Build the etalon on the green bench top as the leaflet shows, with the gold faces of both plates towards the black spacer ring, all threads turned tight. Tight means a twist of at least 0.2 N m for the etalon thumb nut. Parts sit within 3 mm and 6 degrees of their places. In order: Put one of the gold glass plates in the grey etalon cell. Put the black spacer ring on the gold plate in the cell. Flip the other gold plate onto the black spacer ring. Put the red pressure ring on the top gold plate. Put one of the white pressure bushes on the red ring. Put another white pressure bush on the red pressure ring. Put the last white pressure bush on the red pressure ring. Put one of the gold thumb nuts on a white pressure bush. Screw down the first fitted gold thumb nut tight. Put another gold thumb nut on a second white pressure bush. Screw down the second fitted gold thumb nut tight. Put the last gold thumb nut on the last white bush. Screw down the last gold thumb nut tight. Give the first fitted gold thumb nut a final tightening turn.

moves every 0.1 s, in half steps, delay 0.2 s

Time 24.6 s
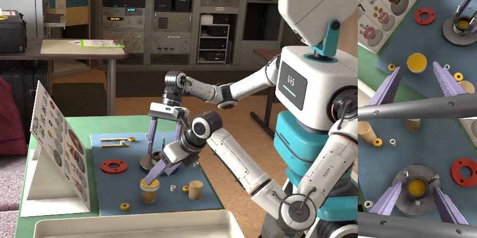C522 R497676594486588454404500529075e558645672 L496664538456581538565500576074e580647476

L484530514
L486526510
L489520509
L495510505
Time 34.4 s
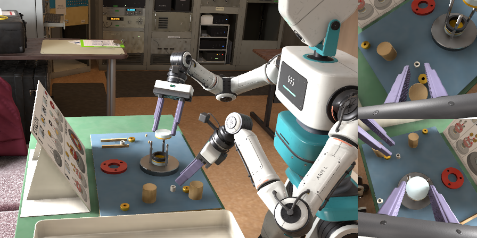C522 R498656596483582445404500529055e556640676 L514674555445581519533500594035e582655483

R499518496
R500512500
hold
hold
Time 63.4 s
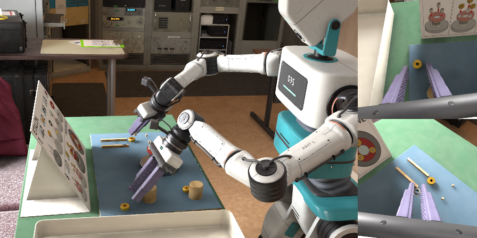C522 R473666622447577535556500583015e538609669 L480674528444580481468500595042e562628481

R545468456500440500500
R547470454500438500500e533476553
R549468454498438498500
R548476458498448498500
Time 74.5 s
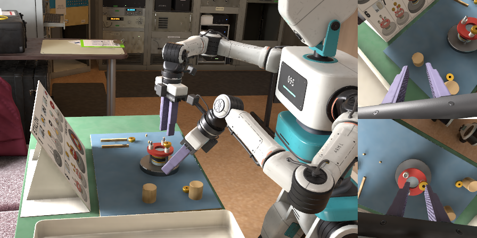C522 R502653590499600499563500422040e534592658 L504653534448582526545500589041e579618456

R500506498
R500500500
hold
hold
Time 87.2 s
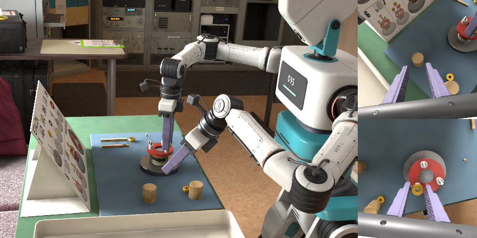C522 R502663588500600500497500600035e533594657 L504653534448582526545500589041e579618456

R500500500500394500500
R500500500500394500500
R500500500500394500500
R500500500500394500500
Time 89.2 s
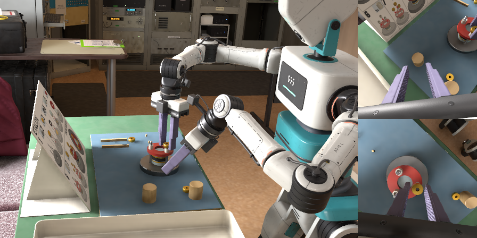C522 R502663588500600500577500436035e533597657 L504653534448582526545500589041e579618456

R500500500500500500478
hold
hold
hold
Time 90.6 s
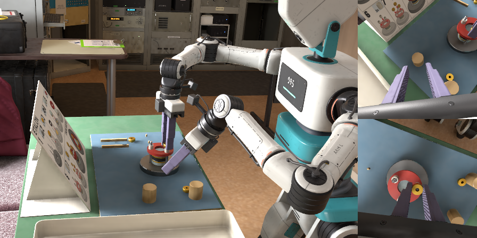C522 R503663588500600500521500402025e533596657 L505653534448582526545500589041e579619456

R498500500500606500500
R498500500500606500500
R498500500500606500500
R498500500500608500500
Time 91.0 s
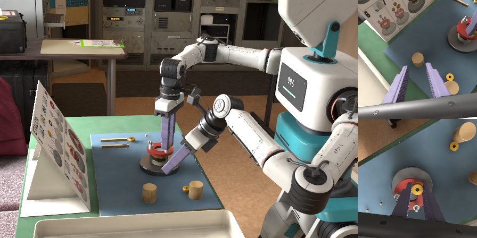C522 R503663588500600500443500418025e533596657 L505653534448582526545500589041e579619456

R498500500500608500500e500492500
R498500500500606500500
R498500500500606500500
R498500500500608500500
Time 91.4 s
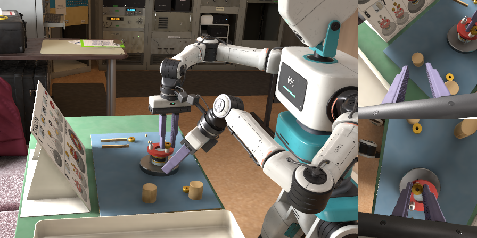C522 R503663588500600500401500486025e533595657 L504653534448582526545500589041e579618456

R498500500500608500500
R498500500500606500500
R498500500500606500500
R498500500500606500500
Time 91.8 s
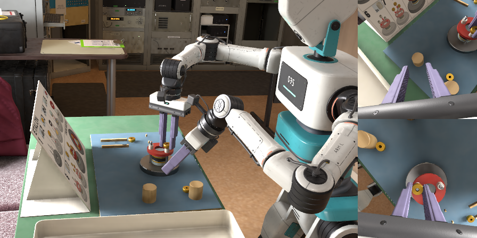C522 R503663588500600500423500563025e533595657 L505653534448582526545500589041e579618456

R498500500500606500500e500488498
R498500500500608500500
R498500500500608500500
R498500500500606500500
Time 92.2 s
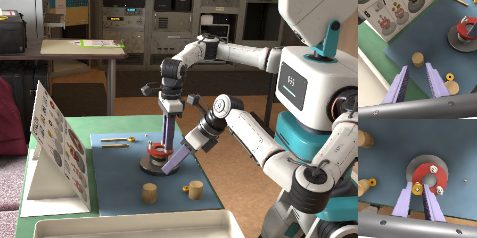C522 R503663588500600500494500600025e533593657 L505653534448582526545500589041e579618456

R498500500500606500500
R498500500500608500500
R498500500500608500500
R498500500500606500500
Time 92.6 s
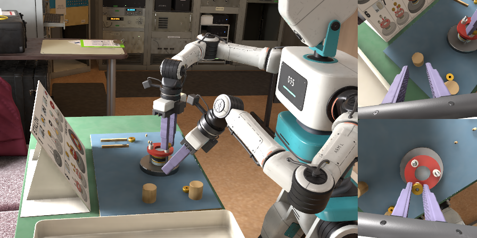C522 R503663588500600500569500572025e533593657 L505653534448582526545500589041e579618456

R498500500500606500500
R498500500500600500510
R498500500500562500500
hold
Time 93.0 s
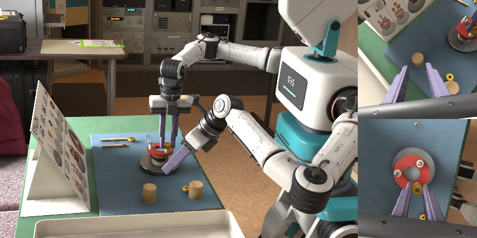C522 R503663588500600500600500501025e533593657 L504653534448582526545500589041e579618456

R500500500500502500500
R502500500500492500500
R500500500500454500500
R500500500500414500500
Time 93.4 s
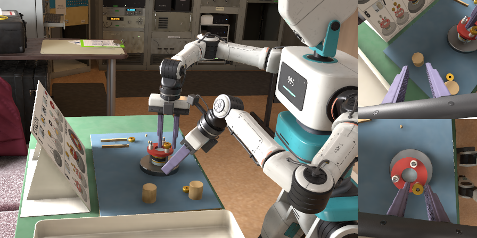C522 R502663588500600500600500494035e533593657 L504653534448582526545500589041e579618456

R500500500500396500500e500498500
R500500500500394500500
R500500500500394500500
R500500500500392500500
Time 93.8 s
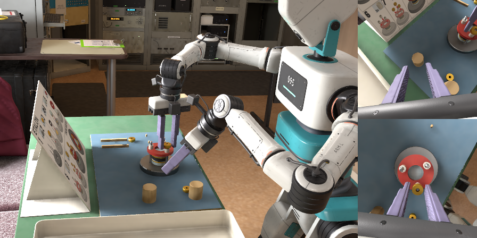C522 R502663588500600500578500562035e533593657 L504653534448582526545500589041e579618456

R500500500500392500500
R500500500500394500500
R500500500500394500500
R500500500500394500500
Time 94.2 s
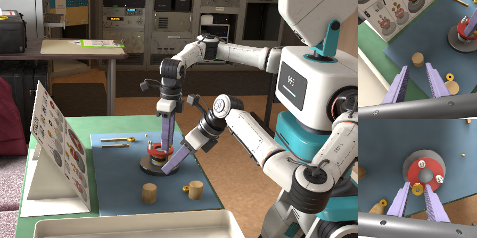C522 R502663588500600500507500600035e533594657 L504653534448582526545500589041e579618456

R500500500500394500500
R500500500500394500500e500496500
R500500500500392500500
R500500500500392500500
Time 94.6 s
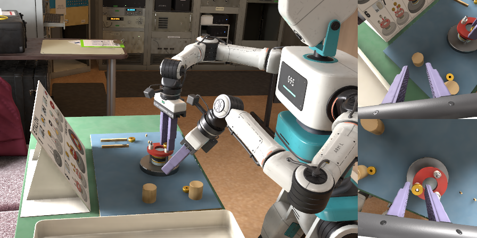C522 R502663588500600500440500580035e533595657 L504653534448582526545500589041e579618456

R500500500500394500500
R500500500500394500500
R500500500500394500500
R500500500500394500500
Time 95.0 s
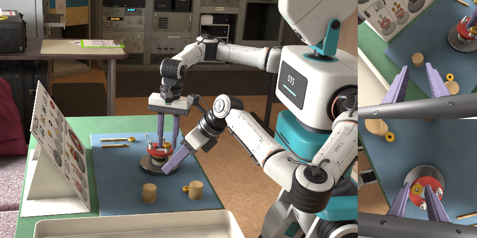C522 R502663588500600500401500510035e533595657 L504653534448582526545500589041e579618456

R500500500500394500500
R502500500500392500500
R502500500500392500500
R500500500500394500500
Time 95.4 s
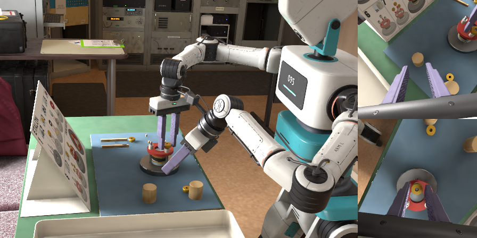C522 R502663588499600500432499427035e533596657 L504653534448582526545500589041e579618456

R498500500502394500500
R500500500502394500500
R500500500500394500500
R500500500500394500500e502494502
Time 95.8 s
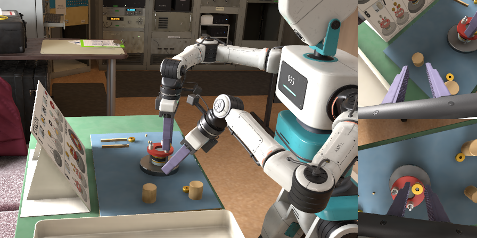C522 R502663588500600500507500400035e533596657 L504653534448582526545500589041e579618456

R500500500500394500500
R500500500502400500500
R500500500500438500500
R500500500500480500500
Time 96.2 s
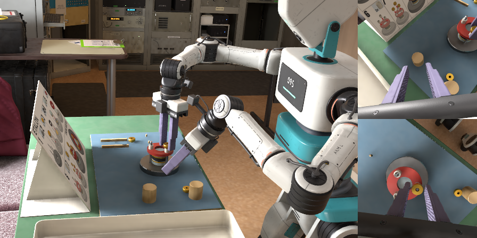C522 R502663588500600500577500436035e533596657 L504653534448582526545500589041e579619456

hold
R500500500500500500478
hold
hold
hold
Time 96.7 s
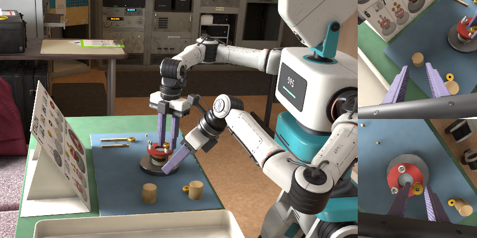C522 R502663588500600500582500443035e533596657 L504653534448582526545500589041e579619456

hold
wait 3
R500500500500546500500
R500500500500592500500
R500500500500606500500
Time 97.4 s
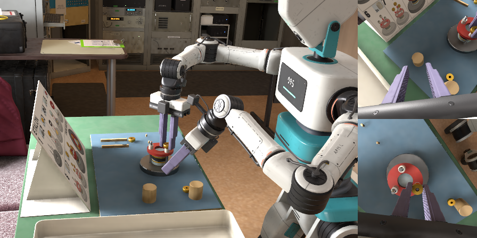C522 R503663588500600500579500439025e533596657 L504653534448582526545500589041e579619456

R500500500500606500500
R500500500500606500500
R500500500500606500500
R500500500500606500500e500492500
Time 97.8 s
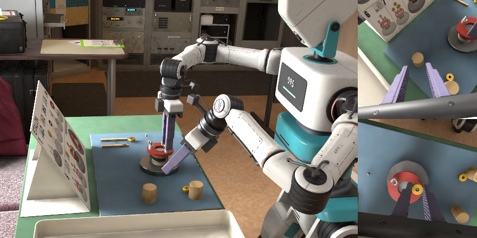C522 R502663588500600500511500401025e533596657 L504653534448582526545500589041e579619456

R500500500500608500500
R500500500500608500500
R500500500500606500500
R500500500500606500500
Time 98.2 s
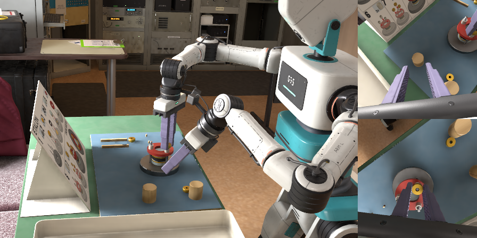C522 R502663588500600500434500425025e533595657 L504653534448582526545500589041e579618456

R500500498500606500500
R498500498498608500500
R498500498498608500500e500494500
R498500500500606500500
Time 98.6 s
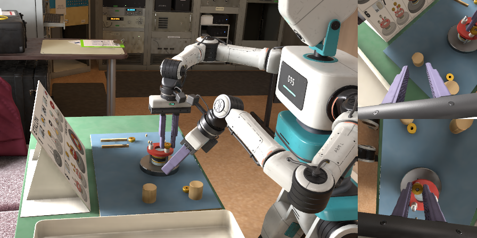C522 R503663588500600500400500496025e533595657 L504653534448582526545500589041e579618456

R498500500500606500500
R498500500500608500500
R498500500500608500500
R498500500500606500500
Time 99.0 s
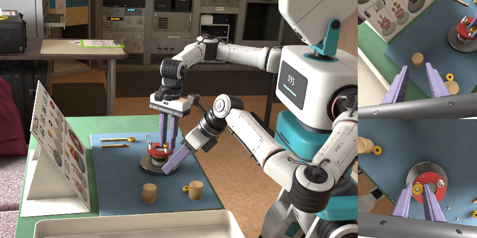C522 R503663588500600500423500563025e533595657 L505653534448582526545500589041e579618456

R498500500500606500500e502492502
R498500500500608500500
R498500500500608500500
R498500500500606500500
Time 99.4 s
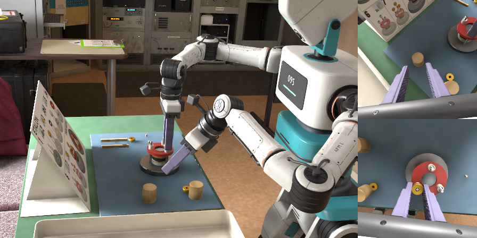C522 R503663588500600500504500600025e533594657 L505653534448582526545500590041e579618456

R498500500500606500500
R498500500500608500500
R498500500500608500500
R498500500500606500500
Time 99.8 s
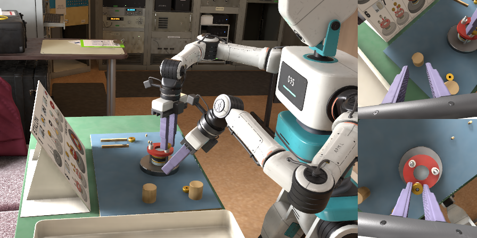C522 R503663588500600500576500565025e533593657 L505653534448582526545500589041e579618456

R498500500500598500510
R498500500500562500500e502492502
hold
hold
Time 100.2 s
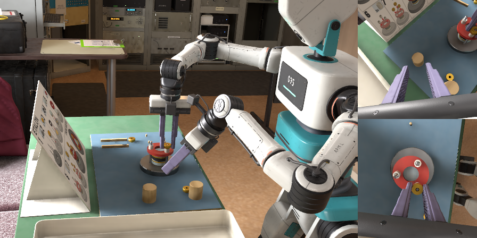C522 R503664588500600500600500496025e533592657 L505653534448582526545500589041e579618456

hold
R502500500500500500500
hold
hold
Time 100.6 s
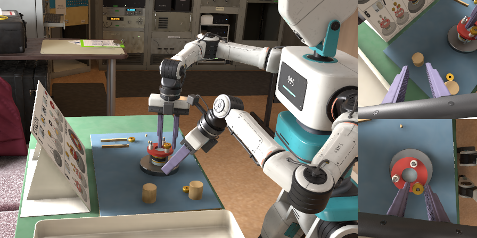C522 R502663588500600500600500492035e533592657 L504653534448582526545500589041e579618456

hold
R500492500500482500500
R500482500500460500500
R500470500500436500500
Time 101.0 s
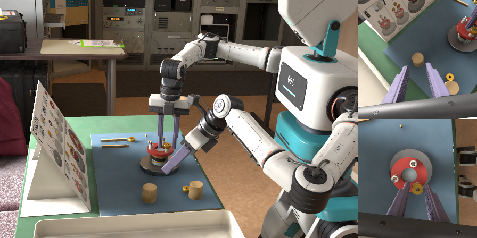C522 R502663588500600500600500497035e533592657 L504653534448582526545500589041e579618456

R500462500500416500500
R500458500500406500500
R500462498498402500500
R505476491492400499500
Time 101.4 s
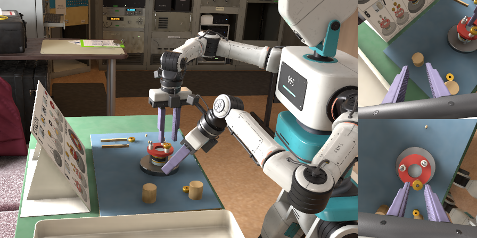C522 R503655588500600500584500554035e533589657 L504653534448582526545500589041e579618456

R508492487486400498503
R508502483480400499500
R511504481478402501504
R513506480477404505500
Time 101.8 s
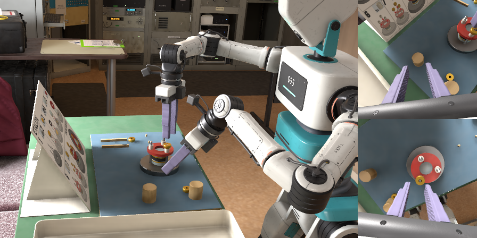C522 R504652585504599491523508597038e534592659 L504653534448582526545500589041e579618456

R511506479475404507500
R509506481472404510500
R509506481470404514500e504524513
R511506481469406518500e506522515
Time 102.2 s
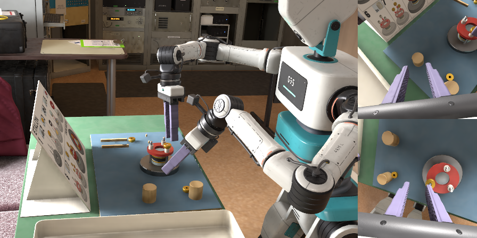C522 R506653581511597477451525584039e534598662 L504653534448582526545500589041e579618456

R511504481467408520504
R513504482466408524500
R511504479464410527500
R513510478464414529500
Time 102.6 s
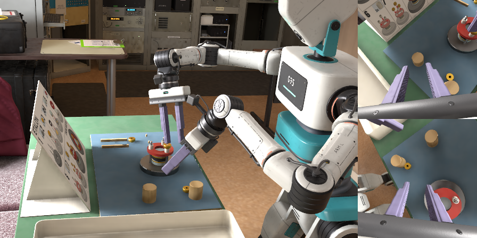C522 R509654577518592464407527523039e536604664 L504653534448582526545500589041e579618456

R514520474466422528500
R517538466473440522500
R519554462482460516500
R519558464490480511500
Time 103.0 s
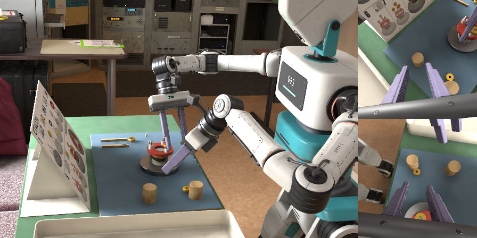C522 R512659571524585454407506463043e537612664 L504653534448582526545500589041e579618456

R517554466495494503500
R514548472
R511540477500500500500
R508522487
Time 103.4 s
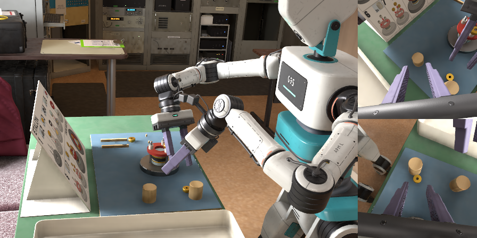C522 R516671563525584452411500454043e537619660 L504653534448582526545500589041e579618456

hold
hold
hold
R503516492
R508530485
